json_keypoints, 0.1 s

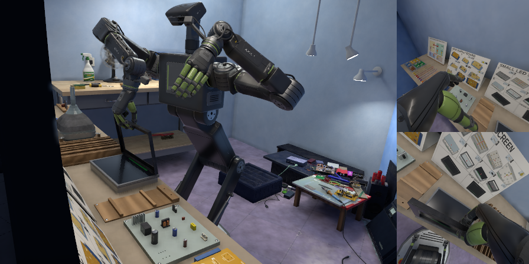R 390 44 197, -41 6 -91, 88 -24 -41, 0, tips 15 39 124, 23 52 126, 6 54 125, -10 43 56, -22 42 51. L 438 329 387, 35 -42 -84, -76 -65 1, 96, tips 15 12 123, 21 -106 124, 4 -106 125, -13 -107 122, -28 -104 102. Base. Camera 1064 946 513, -73 -62 -29, -66 75 5
{"right": {"points": [438.9, 36.4, 306.7, 381.3, 46.0, 201.3, 398.9, 41.1, 193.2], "thumb": [14.7, 39.3, 124.2], "index": [23.1, 51.6, 125.6], "middle": [5.9, 53.5, 124.7], "ring": [-10.5, 43.1, 55.7], "little": [-21.9, 41.7, 51.2]}, "left": {"points": [395.8, 379.3, 487.6, 394.5, 291.0, 387.7, 482.3, 366.8, 386.9], "thumb": [15.0, 12.0, 123.1], "index": [21.1, -105.7, 124.2], "middle": [4.0, -106.2, 125.3], "ring": [-12.5, -106.9, 121.5], "little": [-28.1, -104.4, 102.2]}, "base": [0.0, 0.0, 0.000]}

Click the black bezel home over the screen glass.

{"right": {"points": [439.6, 36.4, 301.8, 381.6, 46.5, 196.7, 399.2, 41.7, 188.5], "thumb": [17.6, 55.4, 118.2], "index": [21.1, 42.6, 122.1], "middle": [5.6, 48.3, 122.4], "ring": [-10.7, 43.4, 55.2], "little": [-21.1, 40.9, 52.0]}, "left": {"points": [395.3, 379.6, 487.6, 394.1, 291.3, 387.8, 481.9, 367.1, 387.0]}}
